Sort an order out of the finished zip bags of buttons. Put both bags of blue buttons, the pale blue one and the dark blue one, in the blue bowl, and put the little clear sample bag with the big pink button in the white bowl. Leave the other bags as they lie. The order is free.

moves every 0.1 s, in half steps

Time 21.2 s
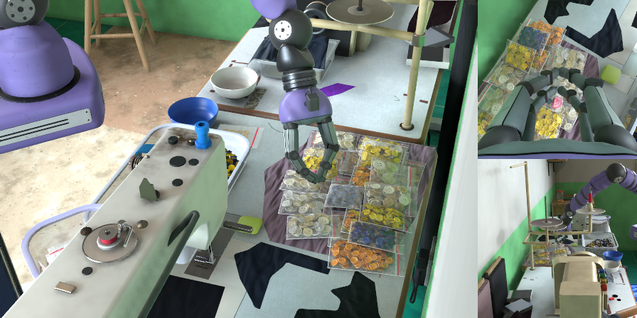C537 R527673469515582445402504480000t518497648i518508648m482507649r482491648e474570552

hold
Rm500487494
hold
hold
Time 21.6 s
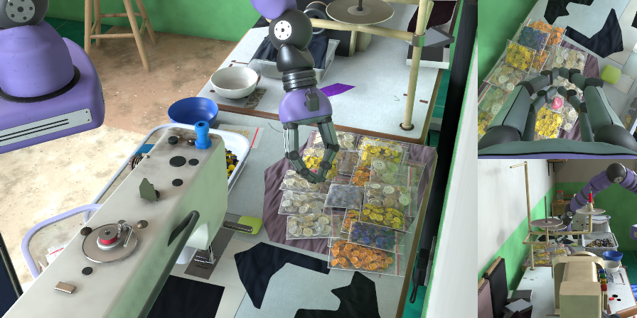C537 R527673469515582445402504480000t518497648i518508648m482507649r482491648e474570552

hold
Rm500486494
hold
hold
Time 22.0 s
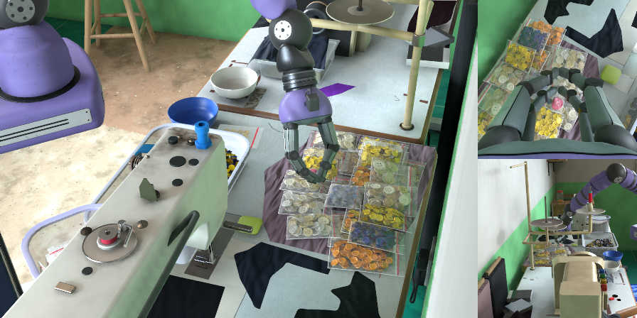C537 R527673469515582445402504481000t518497648i518508648m482508649r482491648e474570552

hold
hold
hold
hold
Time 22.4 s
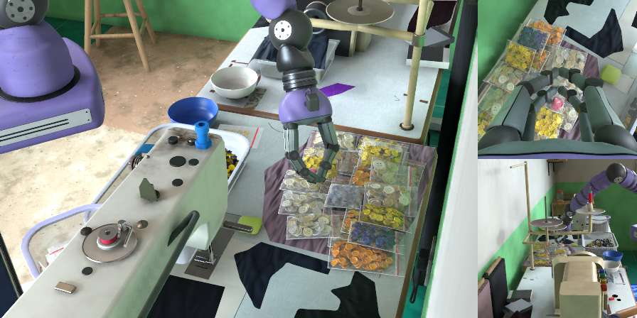C537 R527673469515582445402504480000t518497648i518508648m482508649r482491648e474570552

hold
hold
hold
hold
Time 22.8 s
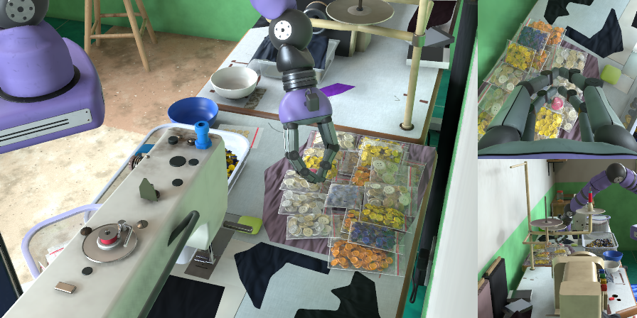C537 R527673469515582445402504481000t518497648i518508648m482508649r482491648e474570552

hold
hold
R498478508
R492458521500496500500
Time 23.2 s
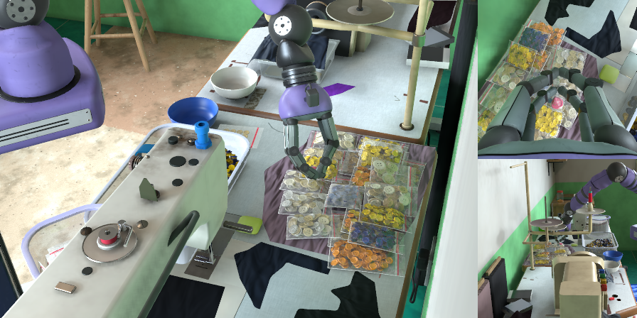C537 R527670470515582445402505480000t518497648i518508648m482508649r482491648e473569553

R472458547499486498500
R453468570497478499500
R441480581497470499500
R438490584499466498500
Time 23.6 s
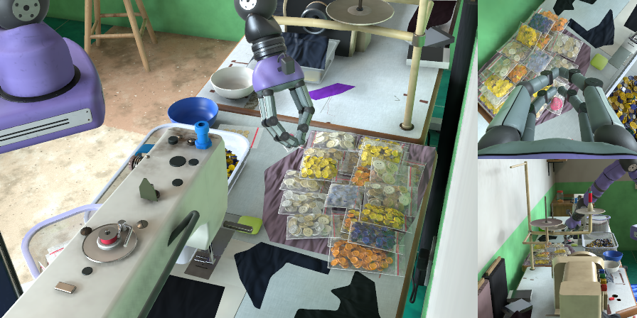C537 R517664486526581448408505461000t518497648i518508648m482508649r482491648e461557561

R438496584499468498500
R441496589497468499500
R449498591497468499500
R453498593497468499500
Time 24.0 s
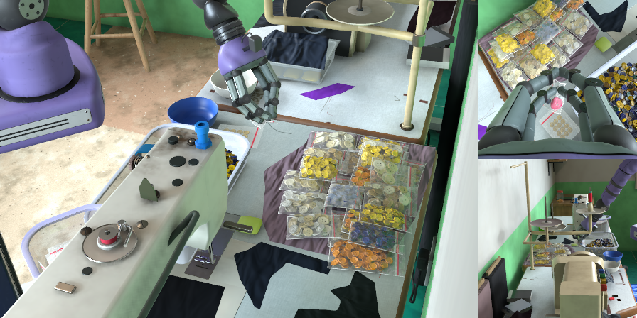C537 R506663504538580453419506442000t518497648i518508648m482508649r482491648e446547569

R460500596497468502500
R466502599497468502500
R471502599497470502500
R475502599497472502500e430506551
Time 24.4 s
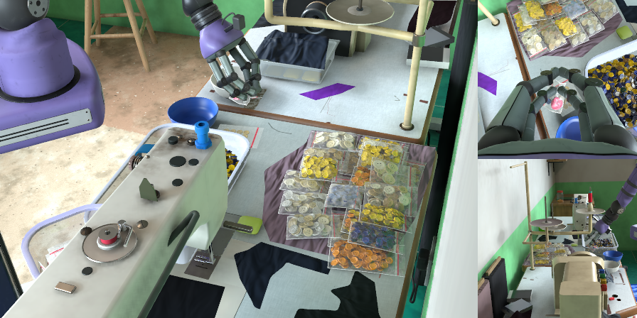C537 R498664529549579463437502422000t518497648i518508648m482507649r482491648e431545579

R481502600495472503500e431510548
R483502601496472505500e434512542
R486504601496472505500e436512538
R486506601495472503500
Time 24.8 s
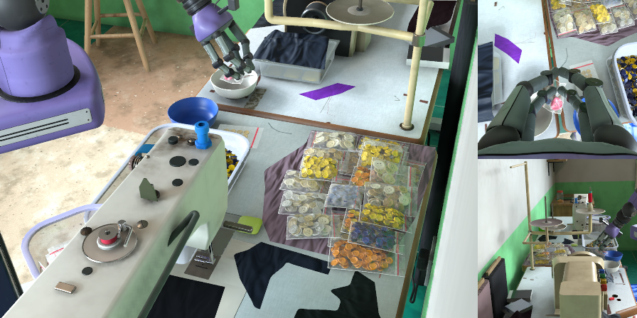C537 R495664549553579470453498412000t518497648i518508648m482507649r482491648e416548590

R487516599495474503500
R489528588498476504500
R498544555499484503500
R502554520500494500500
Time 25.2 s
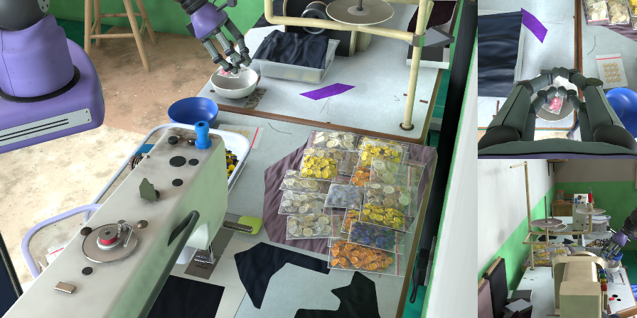C537 R493672568556579477469495405000t518497648i518508648m482507649r482491648e410554596

R505548504500498500500
R504534500
R503522498
R501514497r500512495
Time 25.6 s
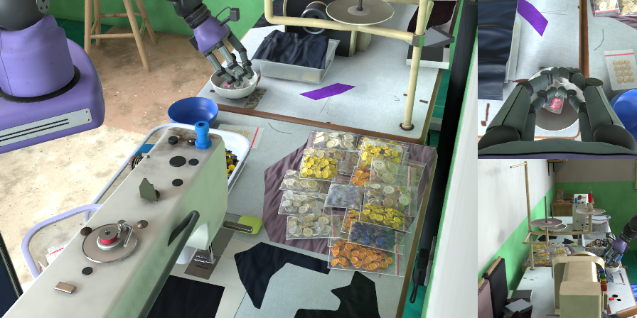C537 R494679568556579477470494405000t518497648i518508648m482507649r482491648e415561600

Rt500501498i500495497m500494496r500506497
Rt500489499i500507498m500507498r500494498
R500500500t500482499i500514499m500515498r500487498
Rt500483500i500515500m500516499r500485500
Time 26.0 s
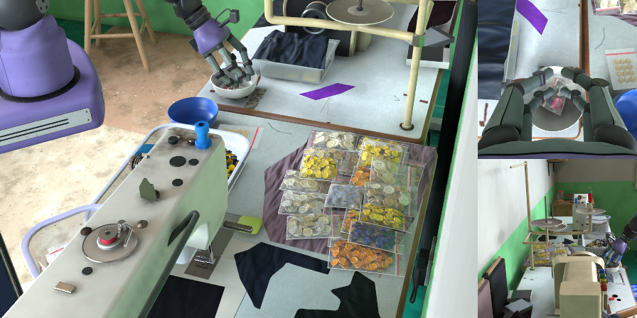C537 R494680568556580477470495405011t518487647i518514646m482513647r482486646e416561600

Rr500490500
Rt500496500m500505500
hold
hold
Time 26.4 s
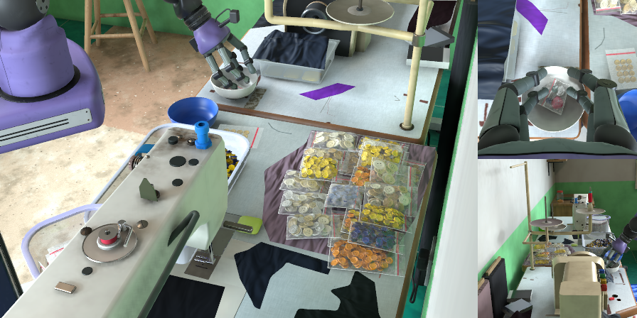C537 R494680568556580477470495405031t518477647i518524647m482523647r482477646e416561600

hold
hold
hold
hold
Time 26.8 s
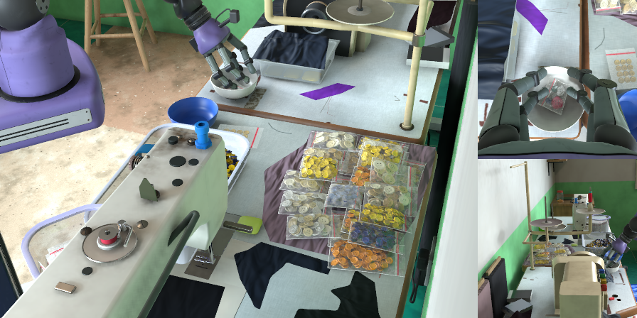C537 R494680568556580477470495405031t518477647i518524647m482523647r482477646e416561600

R497480499t500498500i500502500m500502500r500498500
R496456498t500497500m500503500
R495436484500502500500r500498500
R498428466500504500500
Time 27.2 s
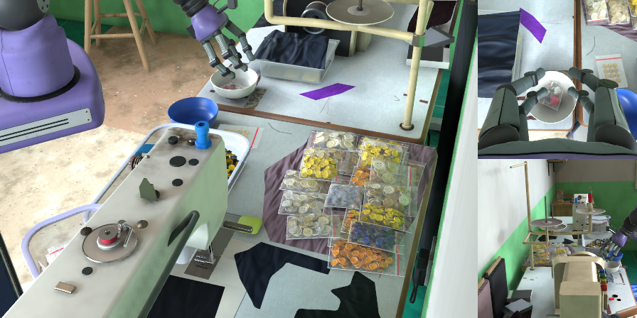C537 R493669566556580477469495405035t518474647i518526647m482526647r482475646e411554596

R503448438498508501500
R511476412497510502500
R516492402497510502500
R519496400498508501500e565486461
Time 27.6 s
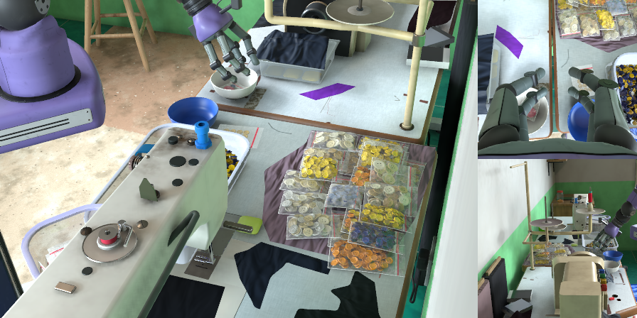C537 R496664546553580472462493408036t518474647i518526647m482526647r482474646e418546587

R526498403498506501500e575488453
R530500405e582488439
R542504407500498500500e587488427
R551506409502494499500e587492416
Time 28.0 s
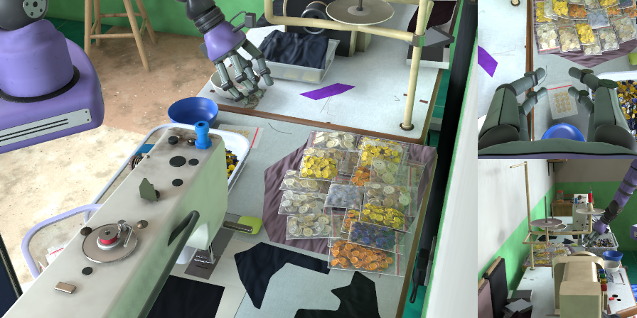C537 R503665525553580472462492408036t518474647i518526647m482526647r482474646e435543573

R554506412503492501500e580494408
R556506415503492501500
R558508417503490501500
R559508419504488500500
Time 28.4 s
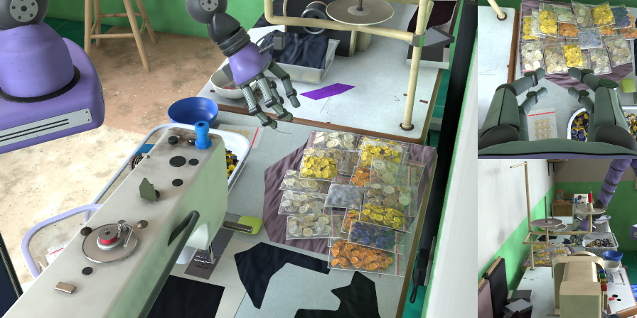C537 R516667506554581477469494405036t518474647i518526647m482526647r482474646e452543552

R561508419504488500500
R561510419504488500500e541512394
R562510421504486500500e535516391
R562510421504486500500
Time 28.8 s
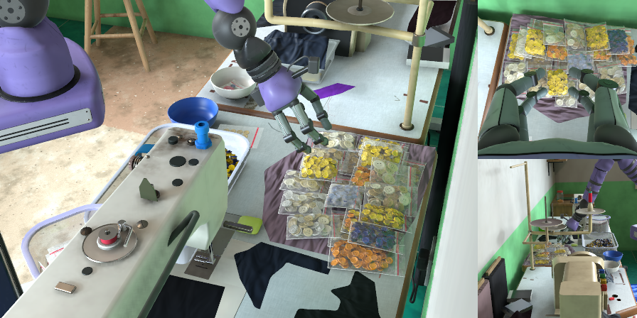C537 R528669491556581484478497403036t518474647i518526647m482526647r482474646e461545527

R562510421504488500500
R561510422504488500500
R548508436503490501500
R534502452503492501500
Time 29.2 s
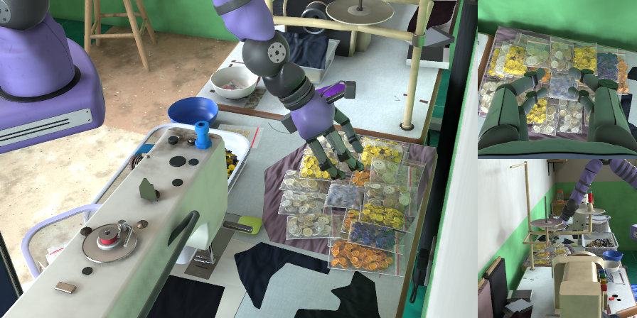C537 R542671474556582492487499401036t518474647i518526647m482526647r482474646e463551500

R515498475502496499500
R504500491
R501500506
hold
